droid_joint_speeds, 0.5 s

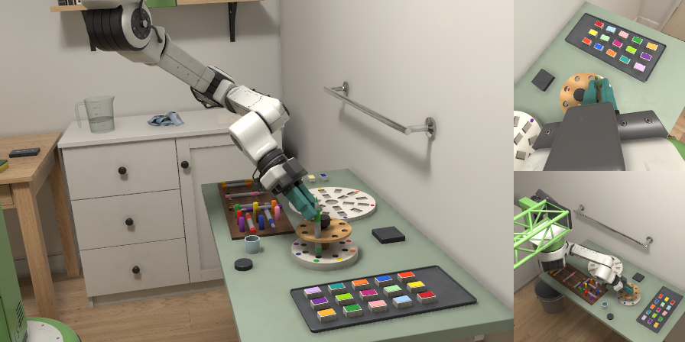R joints -53 62 114 126 -24 -51 -42, 694 -210 886, 49 -53 -69, -73 -68 0, 11. Torso joints 487. Base. Camera 402 -1222 1334, 16 93 -32, 98 -19 -5

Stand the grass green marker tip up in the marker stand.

[-0.01, -0.05, 0.06, -0.08, 0.07, 0.07, 0.01, 0.77, 0.000, 0.000, 0.000, 0.000]
